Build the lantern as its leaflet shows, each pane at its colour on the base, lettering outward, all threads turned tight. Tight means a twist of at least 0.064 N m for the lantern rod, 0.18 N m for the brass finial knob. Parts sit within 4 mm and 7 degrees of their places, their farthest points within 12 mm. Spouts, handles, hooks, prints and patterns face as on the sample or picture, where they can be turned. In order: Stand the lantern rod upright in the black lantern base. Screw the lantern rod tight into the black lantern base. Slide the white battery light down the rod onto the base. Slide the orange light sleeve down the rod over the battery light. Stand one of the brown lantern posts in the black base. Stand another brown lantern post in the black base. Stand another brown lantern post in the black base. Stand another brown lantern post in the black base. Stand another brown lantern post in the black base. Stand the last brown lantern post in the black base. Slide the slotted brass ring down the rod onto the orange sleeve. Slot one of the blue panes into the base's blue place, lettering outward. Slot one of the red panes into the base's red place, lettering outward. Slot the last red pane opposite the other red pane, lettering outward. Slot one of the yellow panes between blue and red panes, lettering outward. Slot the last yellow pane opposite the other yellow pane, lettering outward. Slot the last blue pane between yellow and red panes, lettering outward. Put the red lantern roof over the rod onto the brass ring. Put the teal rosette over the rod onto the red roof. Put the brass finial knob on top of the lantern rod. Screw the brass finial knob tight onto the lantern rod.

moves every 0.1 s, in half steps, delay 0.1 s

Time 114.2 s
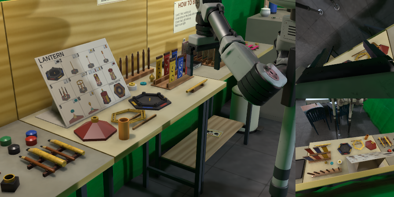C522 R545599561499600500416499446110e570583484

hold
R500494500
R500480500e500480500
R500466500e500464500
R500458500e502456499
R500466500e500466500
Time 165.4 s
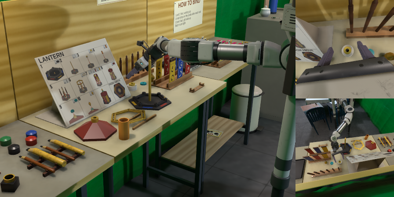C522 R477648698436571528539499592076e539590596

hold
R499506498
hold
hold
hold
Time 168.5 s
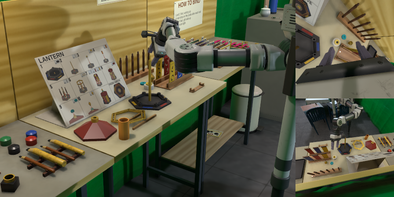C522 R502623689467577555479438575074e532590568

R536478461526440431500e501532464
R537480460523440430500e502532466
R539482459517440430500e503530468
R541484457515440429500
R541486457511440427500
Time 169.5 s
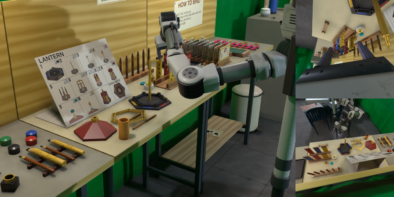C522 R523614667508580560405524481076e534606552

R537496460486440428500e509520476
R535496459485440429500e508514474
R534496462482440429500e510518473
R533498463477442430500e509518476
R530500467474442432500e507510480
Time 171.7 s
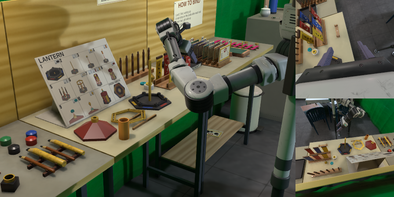C522 R540613647543571556579501439076e538612535

B532502500
B543504500
B553504500
B561504500
B565504500
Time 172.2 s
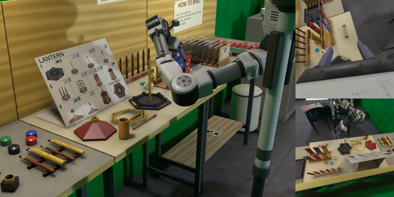C522 R528613663543571556579501439076e528612549

B567505500
B565505500
B561505500
B554504500
B545503500
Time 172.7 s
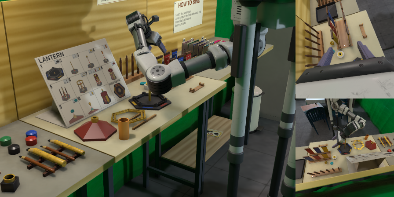C522 R508613690543571556579501439076e508612576

B533502500
B520501500
B508501500
hold
hold
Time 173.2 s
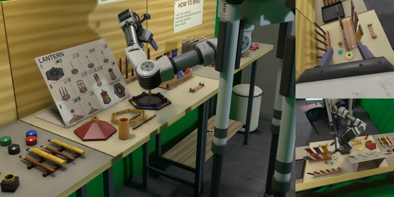C522 R500613700543571556579501439076e498612589

hold
hold
hold
hold
hold
Re495470484
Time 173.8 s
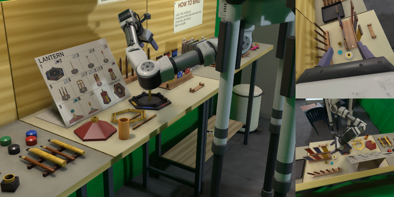C522 R500613700543571556579501439076e499612588

Re491442472
R499498498e492428469
Re494428472
Re496426475
Re499426478
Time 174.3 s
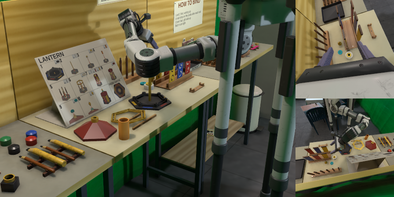C522 R500613700543571556579501439076e497598583

Re499428486
hold
hold
hold
hold
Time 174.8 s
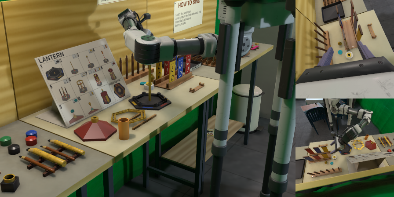C522 R500613700543571556579500439076e497585580

R500500500
hold
R500510500
R500524500e502508493
R500548500e502518499
R498566501e504530495
R500578500e503540500
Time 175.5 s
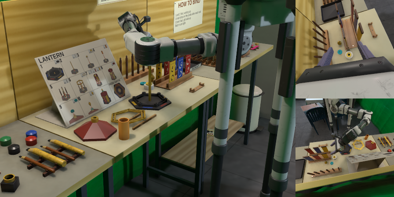C522 R500618700543571556579501439076e497587580

R498580501e505540496
R498580501501500502500e504540502
R498578501e506540501
R500572500e506536501
R500562500
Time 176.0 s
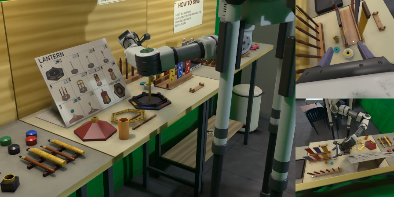C522 R500639700543570557579501439076e498598580

R500546500
R500530500
R500514500
hold
hold
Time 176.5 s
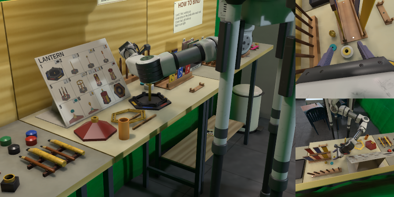C522 R500649700543570557579501439076e499604580

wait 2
R500514500
R500528500
R500542500
R500548500
R501546502e504518505
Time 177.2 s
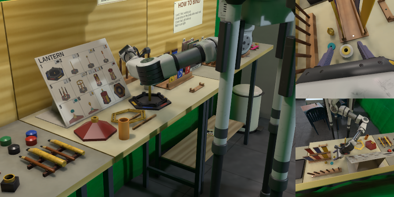C522 R499655700542571557579501439076e500606580

R501536502
R500524500
R500518500
R500510500
hold
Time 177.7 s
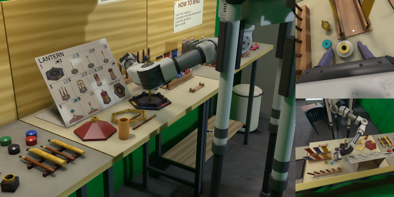C522 R499663700542571557579501439076e500610581

hold
hold
R500500500500498500460
R500500500500498500460
R500500500500500500460
hold
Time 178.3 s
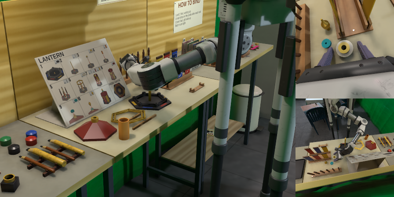C522 R500664701542571557580501440067e501611581

R500500500499500498460
R500500500499500498460
R500500500500500500490
R500500500500500500490
R500500500500500500490
hold
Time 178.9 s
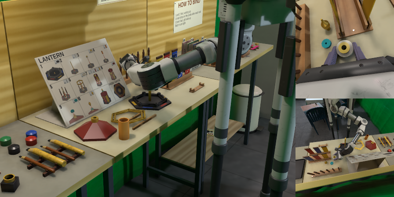C522 R500664701542571557580501440047e501611581

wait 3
R500484500
R499464498
R500438497
R501416494e492454489
R499398488500502500500e492446486
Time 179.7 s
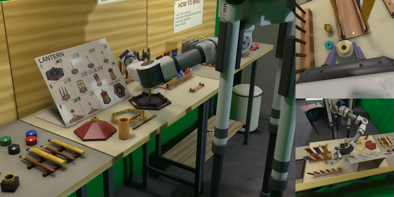C522 R500654700542571557580501440047e499605580

R501392482500504500500e496444481
R504390472502504499500e500448477
R504392462502506499500e506450471
R505396449500508500500
R507404440500508500500
